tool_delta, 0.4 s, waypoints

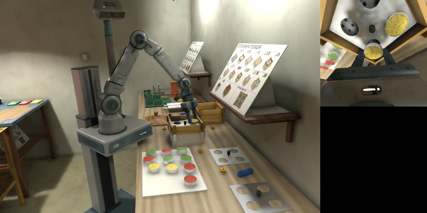R 169 476 1240, 21 97 -16, 63 -1 78, 54. Base. Camera 615, -2 29 96, 100 6 0

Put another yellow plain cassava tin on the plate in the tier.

R506501524500500500490 B500500500
